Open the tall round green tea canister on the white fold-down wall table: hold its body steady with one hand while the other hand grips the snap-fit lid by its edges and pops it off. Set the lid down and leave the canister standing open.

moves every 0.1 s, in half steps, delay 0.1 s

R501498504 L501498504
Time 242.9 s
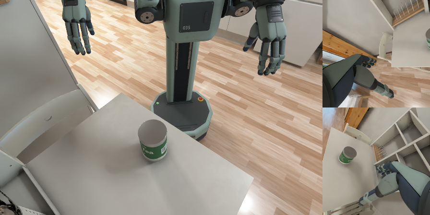C550 R448561364500600499511499401081t513490603i518589604m503590605r489590602e490510429 L556565344500600499489501599081t513510603i518411604m503411605r489410602e587515430

Lt500501500i500498500
Lt500507497i500492496m500495498r500498499
L502500501t500514493i500486492m500490494r500492496
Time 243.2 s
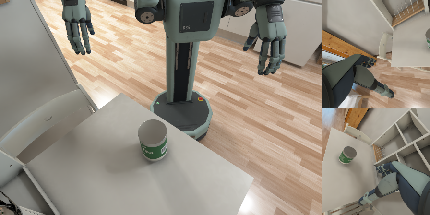C550 R448561364500600500511500401081t513490603i518589604m503590605r489590602e490510429 L556564344500600499489501599081t513511603i518410604m503410605r489410602e587515430

Lt499517489i500481487m500483488r500488493
Lt500514489i500485490r500483488
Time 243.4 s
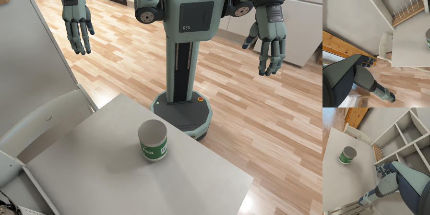C550 R448561364500600500511500401081t513490603i518589604m503590605r489590602e490510429 L556565344500600499489501599081t513520599i518403601m503404601r489405600e587515430

Lt499508492i500491492m500491493
Lt501504496i500496496m500494496r500492493
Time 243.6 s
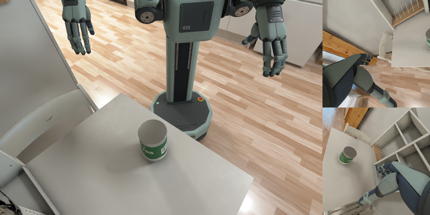C550 R448561364500600500511500401081t513490603i518589604m503590605r489590602e490510429 L556565344500600499489501599081t512529592i518392593m503394594r489395593e587515429

Lt500502498i500498497r500496497
hold
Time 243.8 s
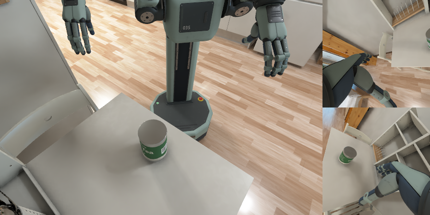C550 R448561364500600500511500401081t513490603i518589604m503590605r489590602e490510429 L556565344500600499489501599081t513531590i518390591m503391592r489390589e587515429

Rt500499500i500502500 Lt500500499m500499499r500499499
Rt500493497i500508496m500505498r500502499
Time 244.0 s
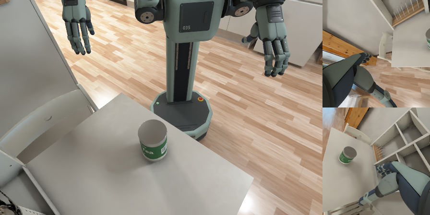C550 R448561364500600500511500401081t513490603i518589604m503590605r489590602e490510429 L556565344500600499489501599081t512531589i518390590m503389591r489389588e587515430

Rt499486492i500515491m500512493r500508496
Rt500482488i500518488m500514491r500515490
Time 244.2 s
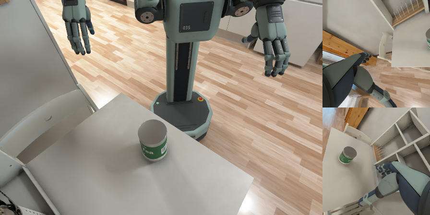C550 R448561364500600500511500401081t513486602i518592603m503592604r489591602e490510429 L556565344500600499489501599081t513531589i518390589m503389591r489389588e587515429

Rt500486489i500516488m500513490r500516489
Ri500507493m500511491r500510492
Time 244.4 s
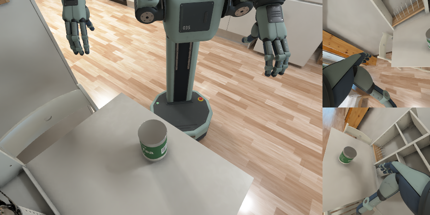C550 R448561364500600500511500401081t512474595i518603597m503602598r489601596e490510429 L556565344500600499489501599081t513531589i518390589m503389591r489389588e587515429

Rt500497496i500506493r500508494
hold
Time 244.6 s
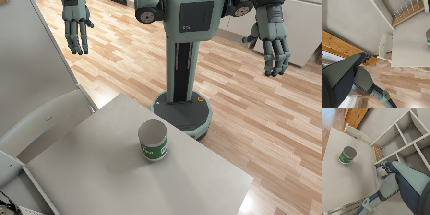C550 R448561364500600500511500401081t512470590i518607594m503609592r489607591e490510429 L556565344500600499489501599081t513531589i518390589m503389591r489389588e587515429

Ri500503497 Lt500500501
R506502498500496500500 L497504503497498505500t500497504i500504503m500504503r500504503
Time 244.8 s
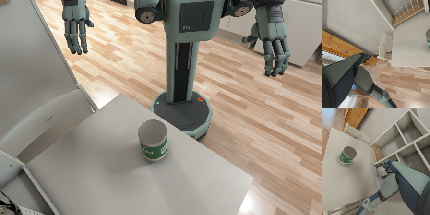C550 R448561364500600500511500401081t513469589i518610590m503611591r489611588e490510429 L556565344500600499489501599081t513531589i518390589m503389591r489389588e587515429

R514508492500492500500 L490514501495498512500t500497503i500502502m500502501r500505504
R529518477500484500500e494502495 L478536496494496521500t500487508i500508505m500505502
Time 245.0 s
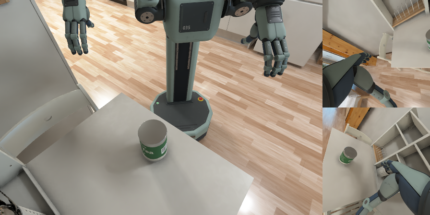C550 R448561364500600500513500401081t513469589i518610590m503611591r489611588e490510429 L555565344498600498488502599081t513530591i518391591m503391592r489391589e588515429

R547530461500478500500e494506487 L462558490492492529500t500499501i500502502m500502502r500501501
R557536452500474500500 L453572489492490536500t500496502i500504502m500502501r500500501
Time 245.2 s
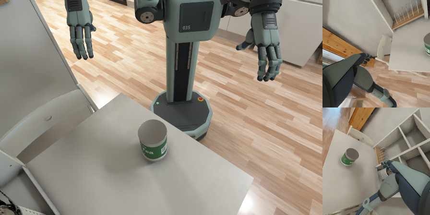C550 R451563361500600500519500402081t513469589i518610590m503611591r489611588e489510428 L552570343490599496487503599081t513524595i518395593m503393593r489393591e591516428

R559540451500474500500 L447576489490492538500t500487507i500509505m500505503
R559542451498474501500 L447576489490492536500t500502499i500499500m500500501
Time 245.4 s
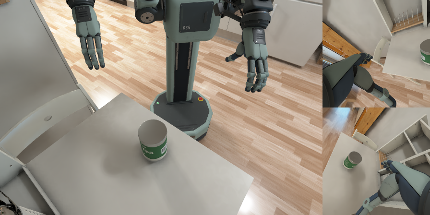C550 R457568355500600500529500404081t513469589i518610590m503611591r489611588e489511426 L546578342477597492483504598081t513524595i518396594m503394594r489393591e595520424

R559542453498474501500 L447574491490490536500t500498501i500502501m500501501
R557542454500474500500e488518468 L447574491490490536500t500509494i500495497m500498499
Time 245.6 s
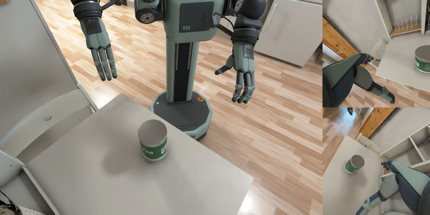C550 R463572350500600500537500407081t513469589i518610590m503611591r489611588e489513422 L540586340465593488479505598081t513520597i518398596m503395595r489393592e598524420

R555544454500474500500 L447574489490490536500i500497498
R553546455499474498500 L444576487488492537500t500505497
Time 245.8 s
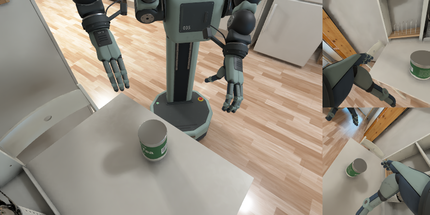C550 R469577345500600500546500411081t513469589i518610590m503611591r489611588e488515419 L534593338454587484475505597081t513524595i518397595m503395595r489393592e599529416

R553548455498474499500 L444576487488492537500
R553550455498474501500 L446576487490490536500
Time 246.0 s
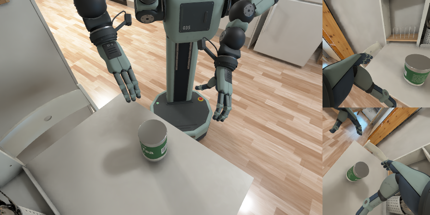C550 R475582340500600500554500416081t513469589i518610590m503611591r489611588e487518415 L528601337444580479472505596081t513526593i518395594m503394594r489393592e599535411

R552552457500474500500 L444574487490490536500
R549554461500474500500 L444572485490490536500
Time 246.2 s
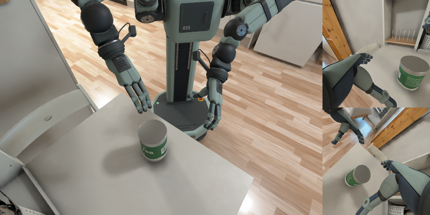C550 R480587335500600500562500422081t513469589i518610590m503611591r489611588e487522410 L521609335435571474468504595081t513527593i518395594m503394594r489393592e597542406

R546560464499474498500 L441572484490490536500
R537558470498474501500 L445564485490492536500
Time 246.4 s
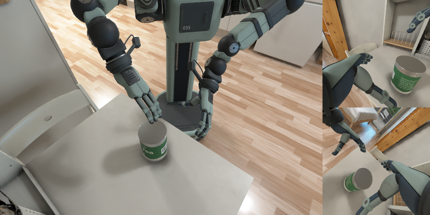C550 R485593330500600500569500428081t513469589i518610590m503611591r489611588e485526405 L515616333427561470464503593081t513527593i518395594m503394594r489393592e595551402

R525552480498474501500 L454552486488492537500
R514538492500478500500 L468534491490492530500
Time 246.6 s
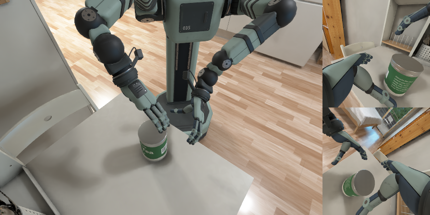C550 R488599327500600500576500435081t513469589i518610590m503611591r489611588e484532401 L509622331421550466461501592081t513527593i518395594m503394594r489393592e591560399

R508526500499484498500 L480518496494494521500
R503512503 L489506499495496512500
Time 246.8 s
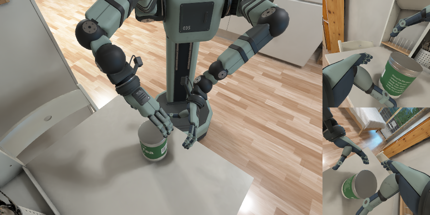C550 R489603326500600500580500441081t513469589i518610590m503611591r489611588e482536398 L506625330417541462459500591081t513527593i518395594m503394594r489393592e589567397

hold
hold
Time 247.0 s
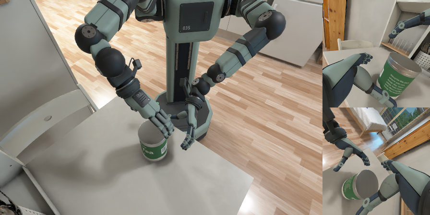C550 R489604326500600500582500442081t513469589i518610590m503611591r489611588e481537397 L504626329416537461458500591081t513527593i518395594m503394594r489393592e587570397

hold
hold
hold
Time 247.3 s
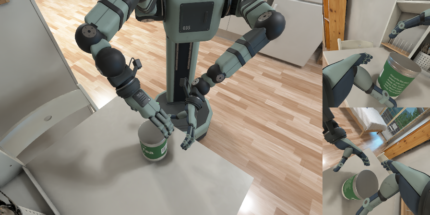C550 R490604326500600500582500442081t513469589i518610590m503611591r489611588e481537397 L505626329416537461457500591081t513527593i518395594m503394594r489393592e587570397

R504498505 L502496501
hold
hold
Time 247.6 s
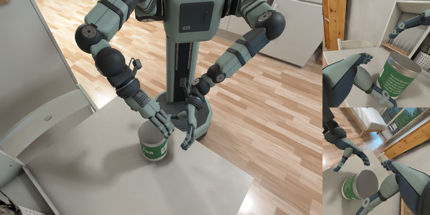C550 R490604326501600500582500442081t513469589i518610590m503611591r489611588e481537397 L505626329416537461457500591081t513527593i518395594m503394594r489393592e587570397

hold
R501498502501498502500 L501500502m500499500r500502501
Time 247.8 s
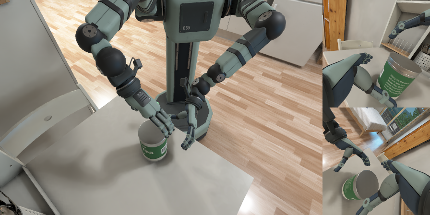C550 R490604326500600500582500442081t513469589i518610590m503611591r489611588e481537397 L505626329416537461458500591081t513527593i518395594m503394594r489393592e587570397

R498506501 L491504497t500497503i500503503m500503503r500506504
R496516501 L477508492t500496503i500504503m500504503r500507504
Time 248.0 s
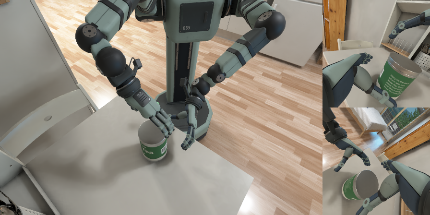C550 R490604326500600500582500443081t513469589i518610590m503611591r489611588e481537397 L505626329416537461457500591081t513527593i518395594m503394594r489394593e587570397

R496530501 L463514486t500496503i500505504m500505504r500506504
R499538502 L453520481t500497502i500506504m500505504r500505503
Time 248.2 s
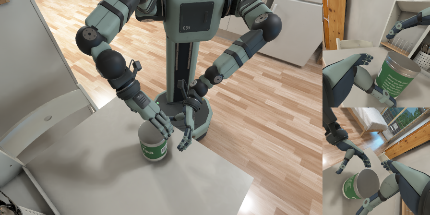C550 R489607326500600500582500443081t513469589i518610590m503611591r489611588e481538396 L502627328416537461458500591081t513524596i518398596m503397597r489399596e585571397

R501538502 L452520479i500506503m500505503r500505503
R501532502 L458516483t500498501i500506503m500506503r500505503
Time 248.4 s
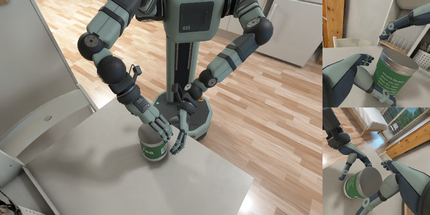C550 R489611326500600500582500443081t513469589i518610590m503611591r489611588e481540395 L496629325416537461458500591081t513522597i518401599m503400599r489402597e580575397

R501522504 L472510490500500500500t500497501i500505503m500505503r500504503
R504512505 L484506494t500496502i500503502m500504503r500504503
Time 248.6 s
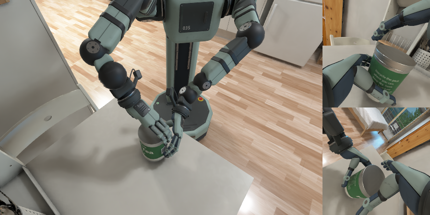C550 R489614326500600500582500443081t513469589i518610590m503611591r489611588e481541394 L492631323416537461458500591081t513521598i518405600m503403601r489405599e575578397

R503504503 Lt500496502i500503502m500504503r500505502
R503500503 Lt500497502i500504502m500505502r500506501
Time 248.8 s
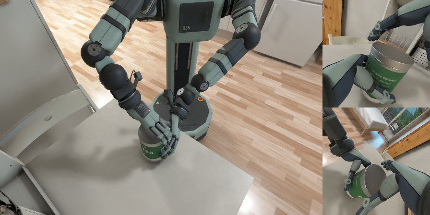C550 R489615326500600500582500443081t513469589i518610590m503611591r489611588e482542394 L490632323416537461458500591081t513518599i518407602m503406603r490407601e572580398

Lt500497502i500504502m500506502r500506501
L501498502t500496502i500504502m500505501r500505500
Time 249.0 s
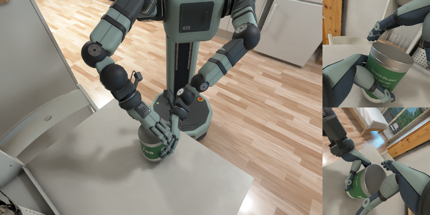C550 R489616326500600500582500443081t513469589i518610590m503611591r489611588e481542394 L490632323416538461458500591081t513516600i518409603m503409604r490411602e572580398

Lt500495503i500499500m500504501r500506500
Lt500495502m500505500r500505500
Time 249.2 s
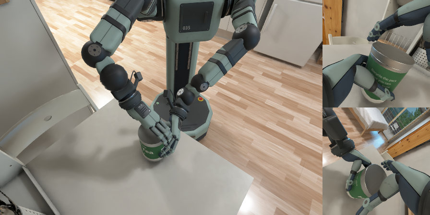C550 R489616326500600500582500443081t513469589i518610590m503611591r489611588e482542394 L491632323416538461458500591081t512514601i518410604m503412605r490415602e572580398

Lt500498501m500505500r500501500
Lt500491503i500505502m500502501r500501501
L501498504t501474504i500515504m500507501r500503501
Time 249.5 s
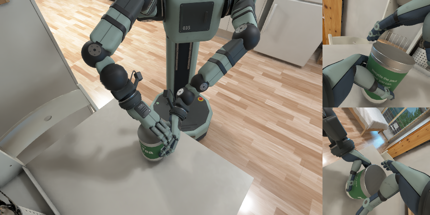C550 R489616326500600500582500443081t513469589i518610590m503611591r489611588e482542394 L490632323416538461458500591081t512513602i518409603m503414605r490416602e572580398

L499498504t501456502i499524505m500513501r500507501
Lt502452500i499526504m500515500r500508501
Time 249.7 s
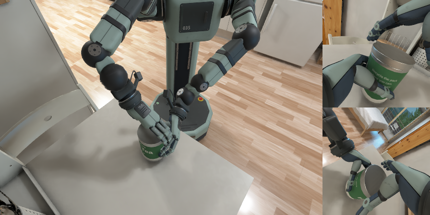C550 R489615326500600500582500443081t513469589i518610590m503611591r489611588e482542394 L490632323416538461458500591081t512512603i518410604m503413606r490415602e572580398

Lm500516500r500509501
hold
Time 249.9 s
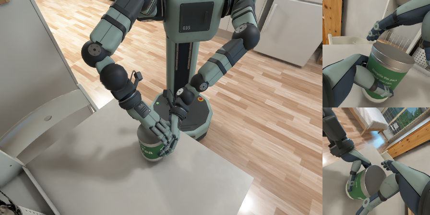C550 R489615326500600500582500443081t513469589i518610590m503611591r489611588e482542394 L490632323416537461458500591081t513509603i517412604m503413605r489415602e572580398

Lt501455499
Rt489508507i502494506m500495507r499495506
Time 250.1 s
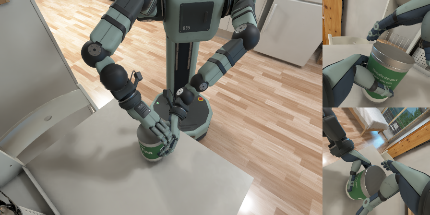C550 R489615326500600500582500443081t513469589i518610590m503611591r489611588e482542394 L490632323416537461458500591081t513509603i517412604m503413605r489416602e571580398

Rt489516511i501493506m500490507r499487508
Rt492523512i501484508m500486506r499484509
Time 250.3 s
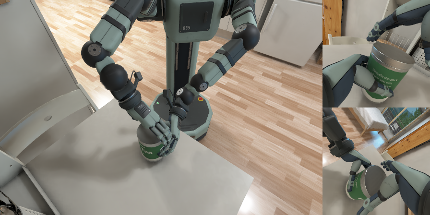C550 R489616326500600500582500443081t507473593i519608593m503609594r489609591e482542394 L490632323416537461458500591081t513509603i517412604m503413605r489416602e571580398

Rt499523509i501484508m499486506r498483507
Rt503531507i503490506m498492506r496484505
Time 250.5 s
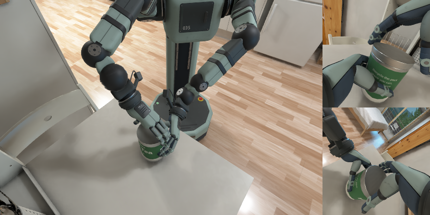C550 R489616326500600500582500443081t502487601i519598598m503599598r488597597e482542394 L490632323416537461458500591081t513509603i517412604m503413605r489416602e571580398

Rt505538503i499493504m500494505r496484504
Rt501543500i498486504m501487504r496482503
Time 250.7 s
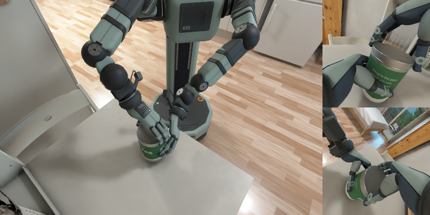C550 R489615326500600500582500443081t503495603i521595601m502597601r486593599e482542394 L490632323416537461458500591081t513509603i517412604m503414605r489416602e571580398

Rt499540500i497482505m501482503r495482503
Rt499537499r496481503
